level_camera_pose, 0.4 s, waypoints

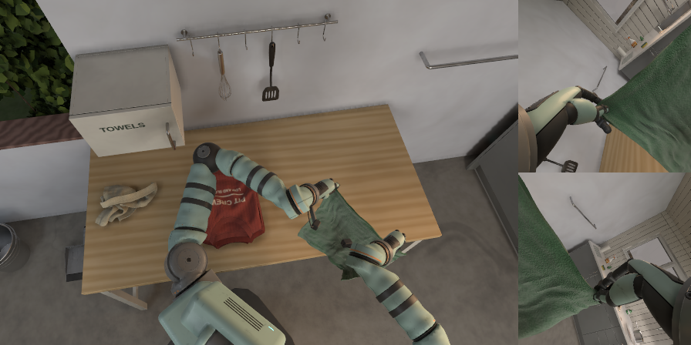R 387 997 284, 40 92 0, 72 -31 62, 0, tips 13 33 105, 19 44 106, 4 32 101. L 212 1008 454, 23 95 20, -72 31 -62, 0, tips 18 -58 97, 17 -67 105, 5 -27 98. Base. Camera 2335, 0 89 46, 100 0 0
R597749321540592500572469562000t500500500i500500500m500500500 L553752363523595520428531438000t500500500i500500500m500500500 B500500500

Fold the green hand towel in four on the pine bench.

R597749320t505538477i494472484m500496497 Lt499483487i500519496 B508512497
